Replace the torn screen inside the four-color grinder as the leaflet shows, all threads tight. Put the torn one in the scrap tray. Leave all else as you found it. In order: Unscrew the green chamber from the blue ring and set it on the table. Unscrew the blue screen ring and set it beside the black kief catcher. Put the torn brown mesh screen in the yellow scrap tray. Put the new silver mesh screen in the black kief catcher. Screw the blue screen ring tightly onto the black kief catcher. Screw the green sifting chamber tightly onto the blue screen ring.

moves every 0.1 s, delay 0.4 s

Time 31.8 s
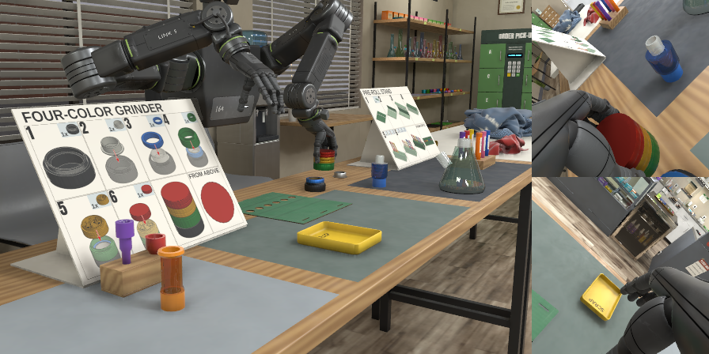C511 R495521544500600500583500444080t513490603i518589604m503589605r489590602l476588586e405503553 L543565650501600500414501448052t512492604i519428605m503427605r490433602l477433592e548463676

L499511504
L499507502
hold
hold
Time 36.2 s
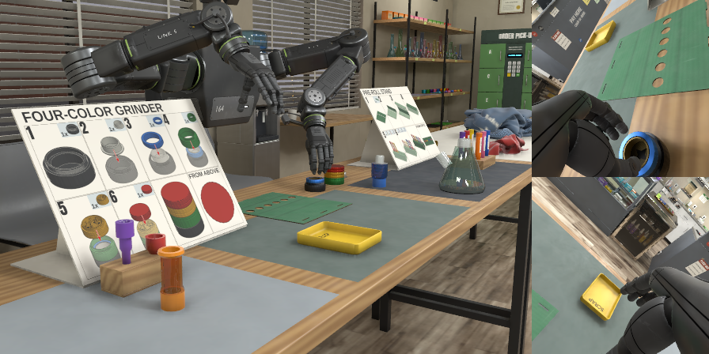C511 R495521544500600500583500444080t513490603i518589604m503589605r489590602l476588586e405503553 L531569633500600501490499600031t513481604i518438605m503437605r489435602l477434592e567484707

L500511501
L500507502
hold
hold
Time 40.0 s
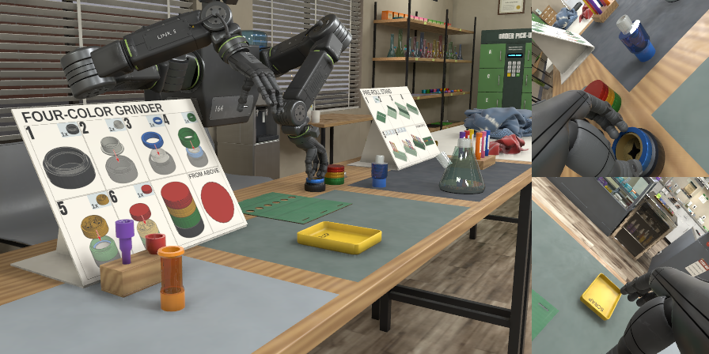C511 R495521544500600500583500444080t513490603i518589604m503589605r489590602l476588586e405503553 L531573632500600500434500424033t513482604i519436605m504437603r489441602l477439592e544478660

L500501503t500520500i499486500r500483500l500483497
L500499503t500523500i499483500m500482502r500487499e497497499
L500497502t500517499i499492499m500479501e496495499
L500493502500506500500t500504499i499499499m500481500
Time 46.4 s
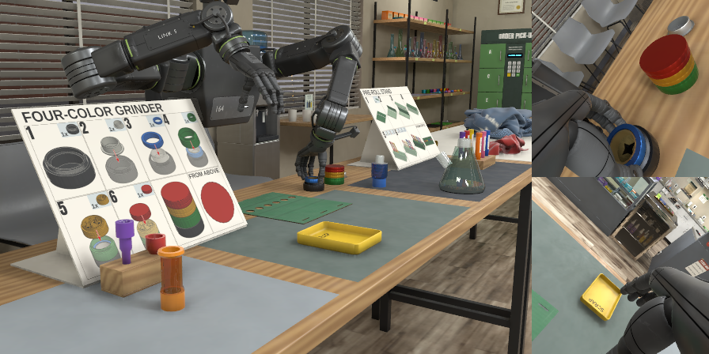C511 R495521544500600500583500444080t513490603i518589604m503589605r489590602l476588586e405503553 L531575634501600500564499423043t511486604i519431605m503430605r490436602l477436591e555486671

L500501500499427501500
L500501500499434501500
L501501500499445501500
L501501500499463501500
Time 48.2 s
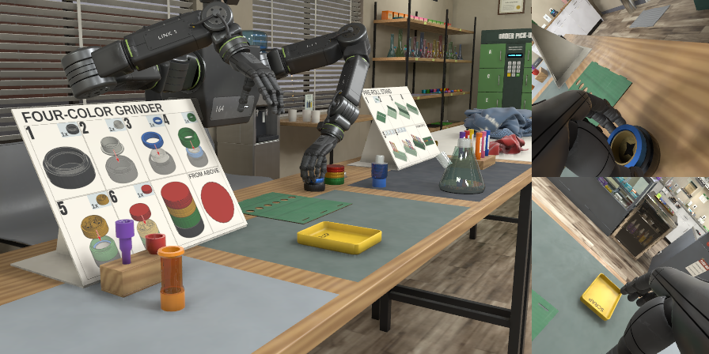C511 R495521544500600500583500444080t513490603i518589604m503589605r489590602l476588586e405503553 L531574634500600500576500565048t511488604i519429605m503428605r489434602l477434591e565480700

L501498501500567500500i499498500m500498500
L501500500500570500500m500502500l500497499
L500500500500571500500l500498499
L500500500501572500500m500501500e478505446
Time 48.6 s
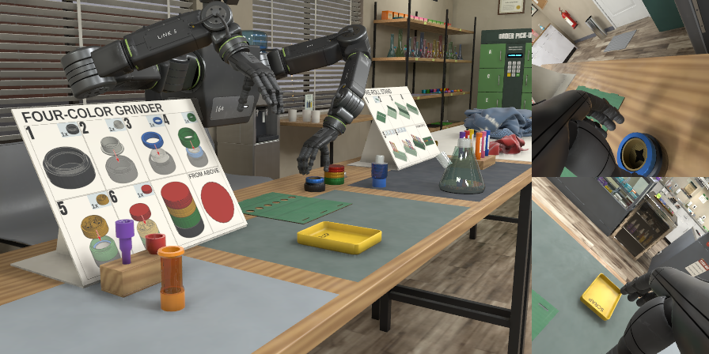C511 R495521544500600500583500444080t513490603i518589604m503589605r489590602l476588586e405503554 L531569634500600500597500526068t512500604i518420605m503419605r489422603l477422591e565484697

L499499500501572500500e466483442
L499499500501572499500e455466441
L500499500500571499500e450461447
L500499500500571499500e455468459
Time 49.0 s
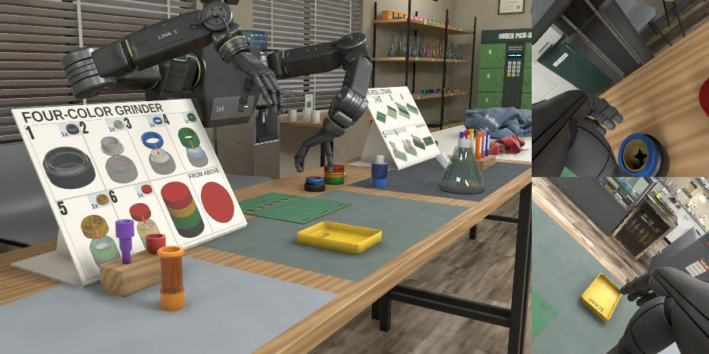C511 R495521544500600500583500444080t513490603i518589604m503589605r489590602l476588586e405503553 L532569634500600499584500446068t512501604i518420605m503421605r489421602l477420590e561489682

L501500501501572499500
L500500501501572499500e477485484
L500500501501572499500e489490494
L499499501500572499500e499494502
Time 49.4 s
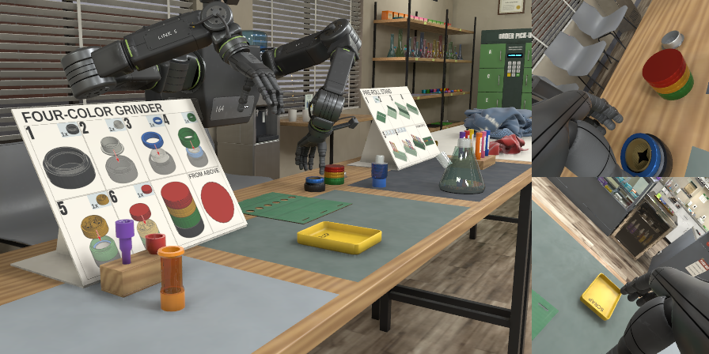C511 R495522544500600500583500444080t513490603i518589604m503589605r489590602l476588586e405503553 L531569633499600499517499401068t512501604i518420605m503421605r489421602l477419589e547478664

L499499500500572500500e507497509
L498500500499572500500e514499515
L498500500499572500500
L497500501499572500500
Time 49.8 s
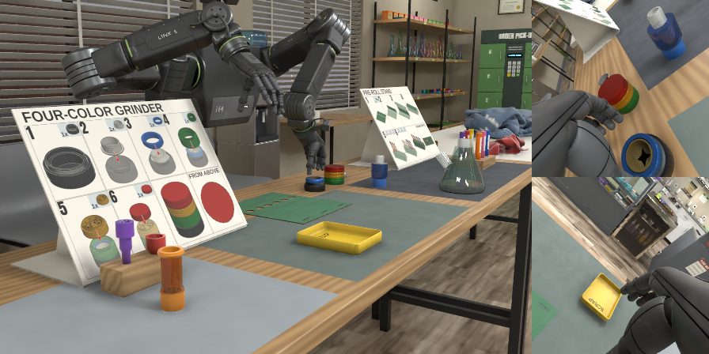C511 R495521544500600500583500444080t513490603i518589604m503589605r489590602l476588586e405503553 L532569633500600501437500422068t512501604i518420605m503421605r489421602l477419589e542474661

L497500502499572500500
L497499503500572500500e529498542
L497499504500572501500e545517563
L497500504500572501500e553532580
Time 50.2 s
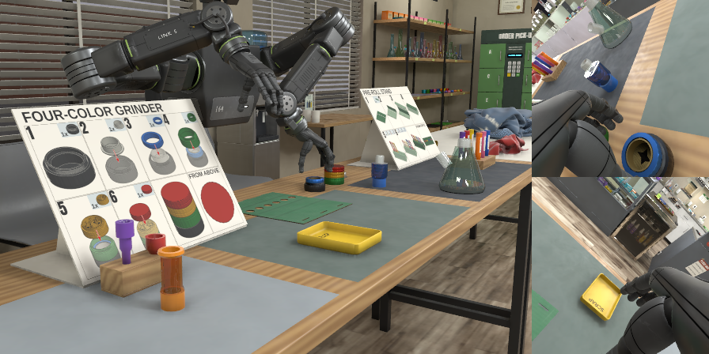C511 R495521544500600500583500444080t513490603i518589604m503589605r489590602l476588586e405503553 L532569632500600500400500505068t512501604i518420605m503421605r489421602l477419589e546471667

L499500504499572501500e546539588
L499500504498569500500e534536583
L500499503498559500500e520526564
L500499502498546500500e509515541
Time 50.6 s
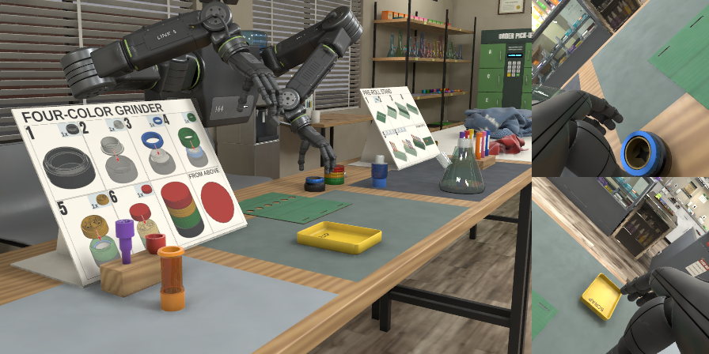C511 R495522544500600500583500444080t513490603i518589604m503589605r489590602l476588586e405503553 L531569633499600502430498571068t512501604i518420605m503421605r489421602l477419589e558474685

L500498501498528501500
hold
hold
hold
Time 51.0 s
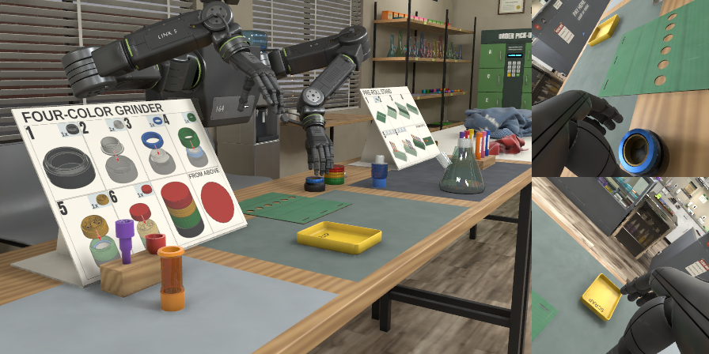C511 R495521544500600500583500444080t513490603i518589604m503589605r489590602l476588586e404503554 L531569633501600502493498600068t512501604i518420605m503421605r489421602l477419589e566483707

hold
L499507501t501495500i500504500m500504500r501503500l500510502e503514501
L498514500t501490500i500510500m500509500r501509500l500516502e505524501
L499518500t500487500i500512500m500512500r500511500l500516501e506529503
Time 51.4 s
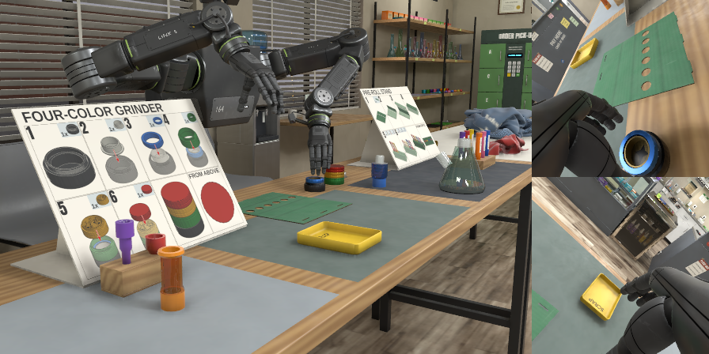C511 R495521544500600500583500444080t513490603i518589604m503589605r489590602l476588586e405503553 L531568633500600500505500600068t512501604i518420605m503421605r489421602l477419589e567483709

L499516501t500488500i500512500m500512500r500511500l500506500e504526503
Lt500489500i500511500m500511500r500511500l500504500
L499505502t500497500i500502500m500501500r500505500l500499500
Lt501495499i500502499m500500499
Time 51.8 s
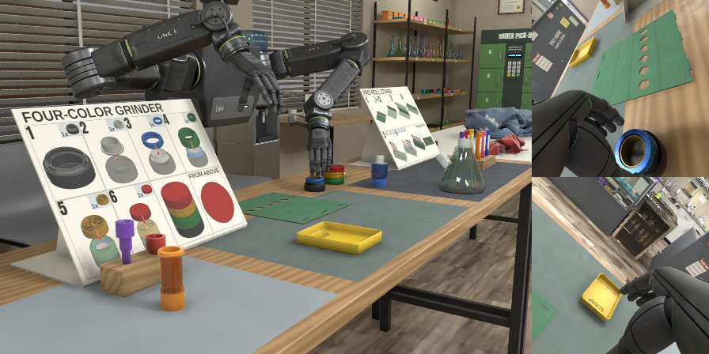C511 R495521544500600500583500444080t513490603i518589604m503589605r489590602l476588586e405503553 L531572633500600501505500600051t513492604i518430605m503429606r490429602l477435591e568489710

Le501510503
Li500503500
Lm500502500e501511504
hold
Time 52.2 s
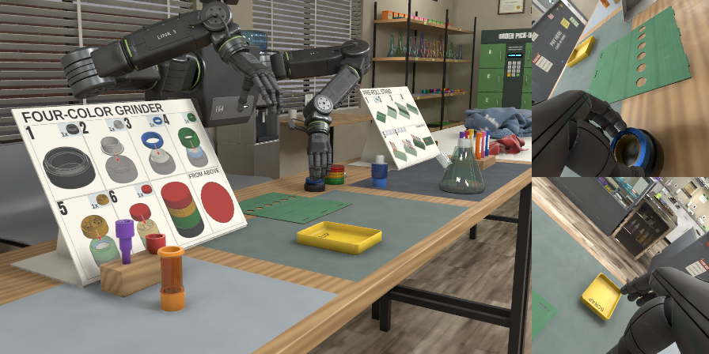C511 R495521544500600500583500444080t513490603i518589604m503589605r489590602l476588586e405503553 L530574633500600500505500600044t512488604i518433605m503432605r490437602l477436591e568493711

L500503502e501511505
L500504502500498500500t501494500i499506500m500503500e501511504
L500504502500494500500t501492500m501504500
L500504502500483500500t501489499i499509499m501506500r500501500l500501500
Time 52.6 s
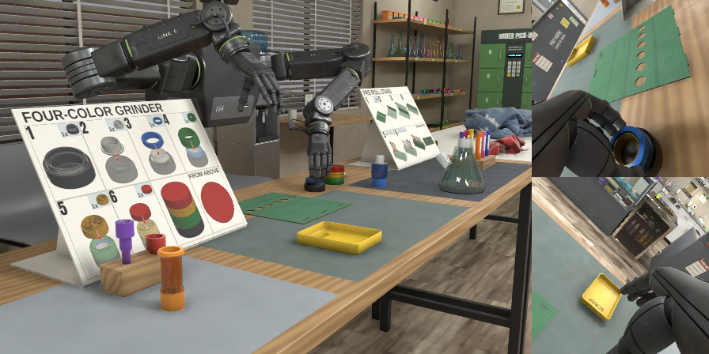C511 R495521544500600500583500444080t513490603i518589604m503589605r489590602l476588586e405503553 L530574633500600500505500600044t512488604i518431605m503431605r490437602l477436591e569495712

L500503501500470500500t501487499
L500503501501452500500e499530479
L500503501500438500500t501485498i500510499m500507499r500503499e496518454
L498503500500433501500t501484497i500511499e490489427
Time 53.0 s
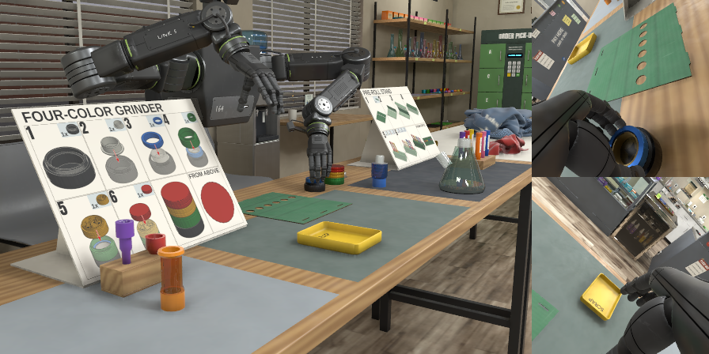C511 R495521544500600500583500444080t513490603i518589604m503589605r489590602l476588586e405503554 L530574633500600500498500600044t513488604i518432605m504431605r489437602l477436591e569499713

L498503500500434500500e472442400
L500503501500433499500t501482497i499513499m500508499e454423393
L503502502501430497500t503481497m500509499e442431404
L503502503501426497500t503480496i499514498e443455426
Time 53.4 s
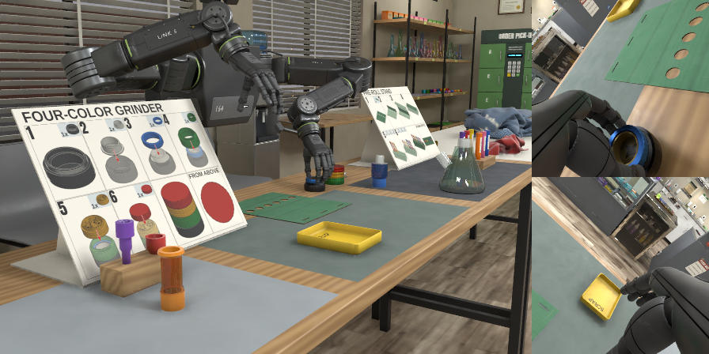C511 R495521544500600500583500444080t513490603i518589604m503589605r489590602l476588586e405503553 L530574632499600501440499580044t513487604i518432605m503431605r489438602l477436591e568504701

L503502503501424498500t502478496m500509499e453476447
L502502503501424499500t501477495i499515498e465490463
L501502503501424499500t500475495e476499475
L500502503501424499500e484503483
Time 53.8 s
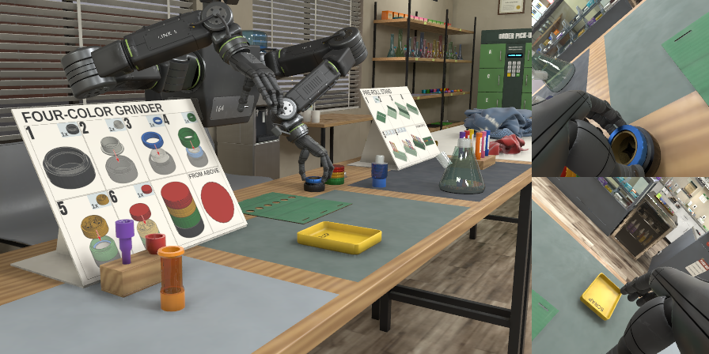C511 R495522544500600500583500444080t513490603i518589604m503589605r489590602l476588586e405503553 L531575632499600500401499512043t514487604i518432605m503431605r489439602l477436591e553482670

L500502503501424500500e494508491
L500502503500424500500t499474494
L500502503500425500500
L499503503500425500500
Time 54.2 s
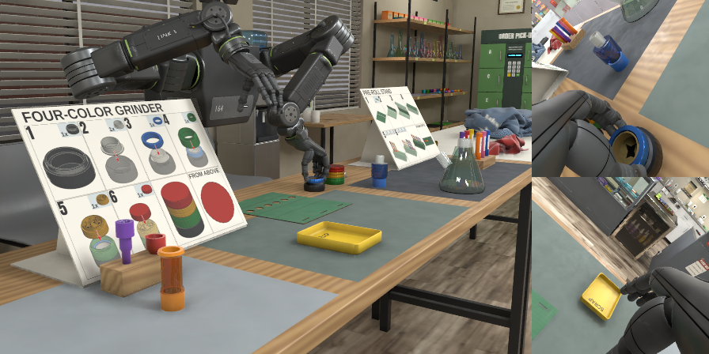C511 R495522544500600500583500444080t513490603i518589604m503589605r489590602l476588586e405503553 L531575632500600500428500431043t515488604i518433605m503433605r489440602l477436591e544479660

L499503503501425500500
L499502502501431500500
L499503502500442501500
L499503502500460501500
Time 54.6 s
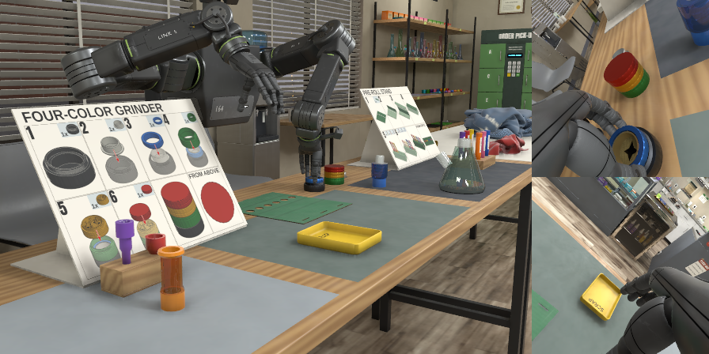C511 R495521544500600500583500444080t513490603i518589604m503589605r489590602l476588586e405503553 L531575633500600499507499400043t514488604i518433605m503432605r489439602l477436591e548483663

L499502502500478501500t499474494m501508499r501501500
Le505506506
L499503501500497500500
hold
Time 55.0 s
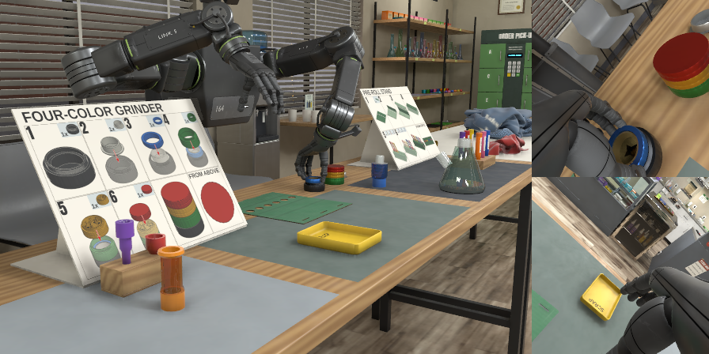C511 R495521544500600500583500444080t513490603i518589604m503589605r489590602l476588586e405503554 L531575633500600500570500429043t514488604i518433605m503432605r489439602l477436591e555486672

hold
L499501501t499482497i499510499m500506499
L499500501t500495500i500503500m500502500r500501500
L499497501t500501500i500499500m500499500r500499500l500499500
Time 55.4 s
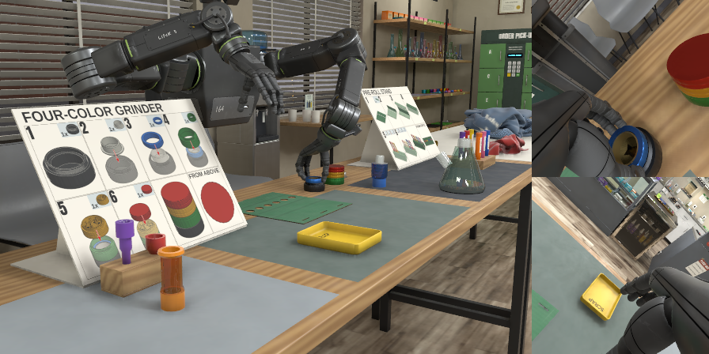C511 R495521544500600500583500444080t513490603i518589604m503589605r489590602l476588586e405503553 L531575633500600500576500434043t513488604i518433605m504432605r490439602l477436591e557487673

L499493501500501500500t500501500i500499500m500498500r500498500l500498500
L500486501500510500500t500501500i500498500m500498500r500497500l500497500
L500480501500522500500t500502500i500498500m500498500r500497500l500497500
L500484501500540500500t500506500i500494500m500494500r500492500l500492500e482486479
L499491500500555500500t500511500i499489500m500489500r500485500l500487498e469478468
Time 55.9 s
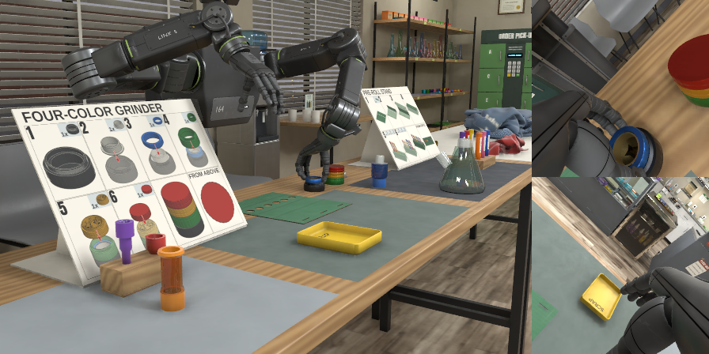C511 R495521544500600500583500444080t513490603i518589604m503589605r489590602l476588586e405503553 L531574633500600500575500434047t513491605i519432605m504430605r490438602l477436591e557486674

L500497500500564499500t500509500i499492500m500492500r500486500l500490499e462475464
L500499500500568499500t500505500m500497500
L500499501501568499500
L500499501501569500500l500499499e483489489
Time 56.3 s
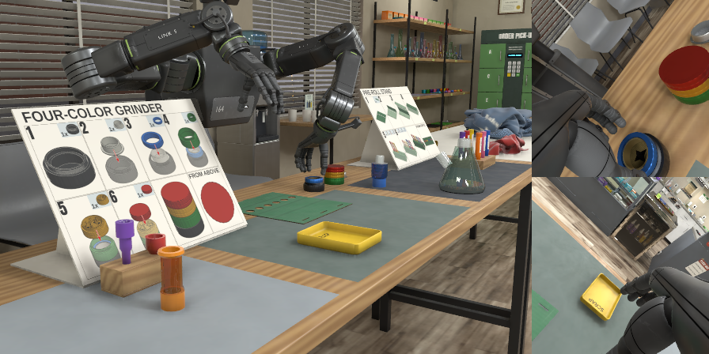C511 R495521544500600500583500444080t513490603i518589604m503589605r489590602l476588586e405503553 L531569633500600500545500411060t513496605i518425606m504424606r490428602l477426591e552481668

L499499501501569500500e492492497
L499500501500569500500e501495504
L498500501500569500500t500499500l501501501e509498510
L498500500499568500500l501501501e516501516
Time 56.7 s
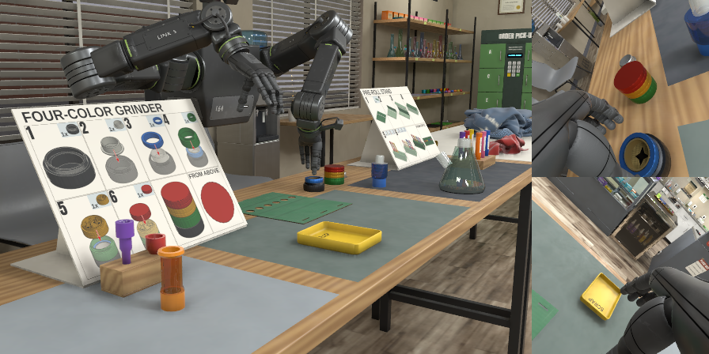C511 R495521544500600500583500444080t513490603i518589604m503589605r489590602l476588586e405503553 L531569633500600500467500405068t513502605i518421606m504420606r490420602l477421590e542474661

L498499500499568500500
L498499501499568500500l500499500
L497499502499569500500
L497500503500569500500e528497540
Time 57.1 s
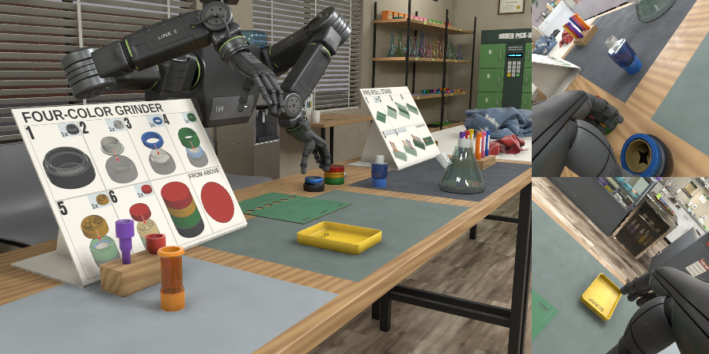C511 R495521544500600500583500444080t513490603i518589604m503589605r489590602l476588586e405503553 L531569633500600501409500459068t513501605i518421606m504421606r490420602l477420590e544473663

L497500503500569501500e544516559
L498500503500569501500e552531577
L500500504499569501500e546537585
L500500504498567500500e533534580
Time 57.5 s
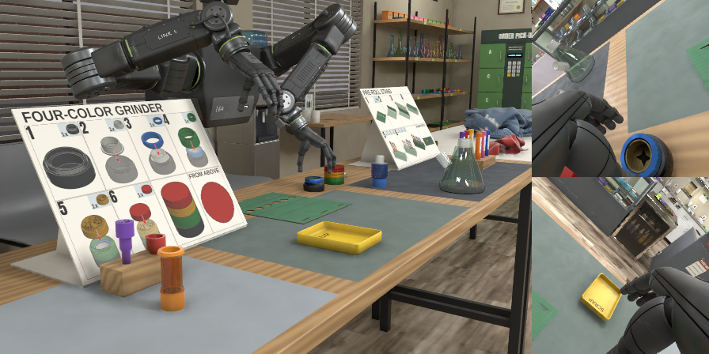C511 R495521544500600500583500444080t513490603i518589604m503589605r489590602l476588586e405503553 L531568632500600501407500537067t513501605i518421606m504421606r490420602l477421590e549470672

L500499503498558500500e520525563
L500499502498547500500e510515542
L501498501498529501500
hold
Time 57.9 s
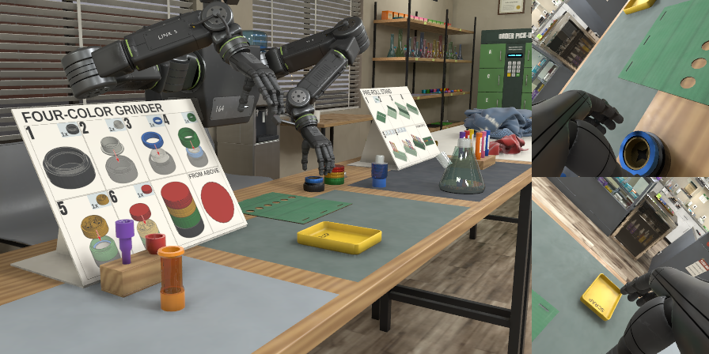C511 R496521544500600500583500444080t513490603i518589604m503589605r489590602l476588586e405503553 L530569633500600502463498593067t513501605i518421606m504421606r490420602l477421590e564479698

L500499501499505501500
hold
hold
hold
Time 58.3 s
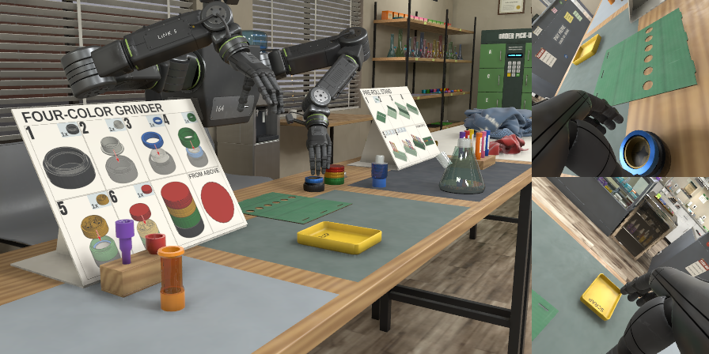C511 R495521544500600500583500444080t513490603i518589604m503589605r489590602l476588586e404503554 L530568633500600501504499600067t513501605i518421606m504421606r490420602l477421590e566483708

L499507501t500495500i500504500m500505500r500506500l500506502e503516502
L498514502t500490500i500510500m500511500r500511500l500511502e506527506
L498517502t500489500i500511500m500512500r500512500l499512501e506530505
L499515502t500490500i500510500m500512500r500512500l499508499e504525504
L500510501t500490500i500510500m500506500r500507500
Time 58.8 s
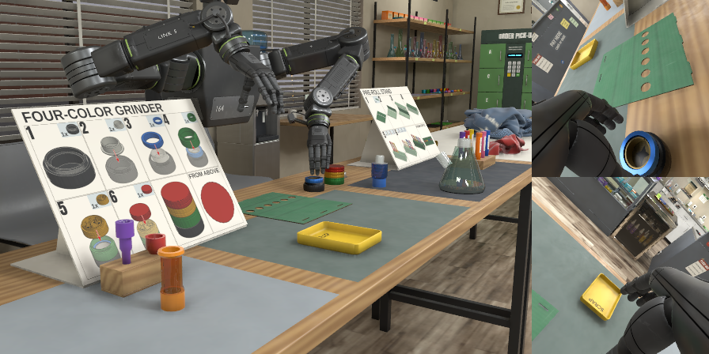C511 R495521544500600500583500444080t513490603i518589604m503589605r489590602l476588586e405503553 L530568633500600500505500600067t513500605i518421606m504421606r490420602l477421590e567483709

Lt500500499i500501500m500501500r500504500
Lt500495499i500502499m500502499
Le501508502
Li500504500
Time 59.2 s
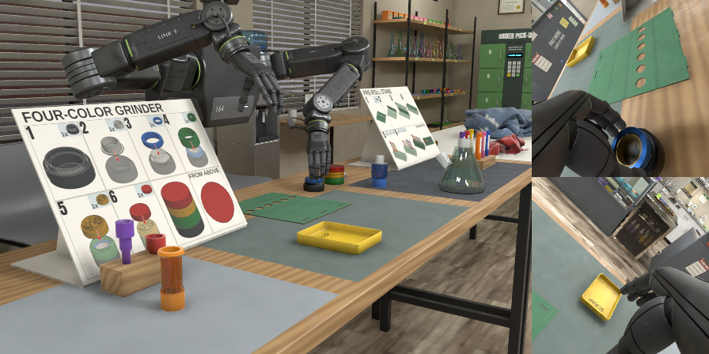C511 R495521544500600500583500444080t513490603i518589604m503589605r489590602l476588586e405503553 L530573633500600500505500600043t513489605i518433606m504433606r490435602l477436592e568492710

Lt500493500i500505500m500504500e501510504
Lt500491500i500506500
Le501510505
L500502502500498500500t500487498i499509499m500507499r500502500l500501500
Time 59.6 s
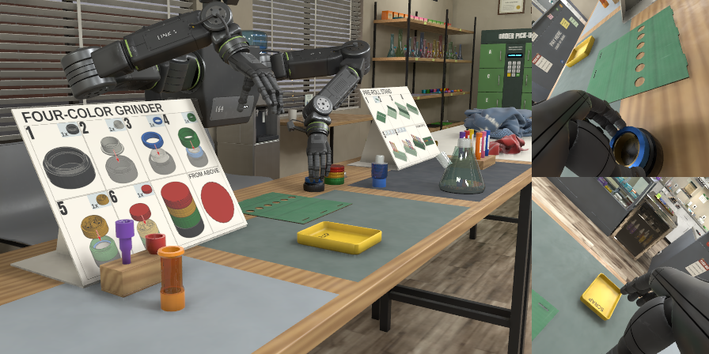C511 R495522544500600500583500444080t513490603i518589604m503589605r489590602l476588586e405503553 L530574633500600500505500600045t513489604i518432605m503432605r490437602l477436592e568494711

L500503502500494500500
L500503502500483500500t501485498i499510499m500508499
L500503502500470500500
L500503502500452500500t501483498i500511499m501509499r500502500l500501500e498530478
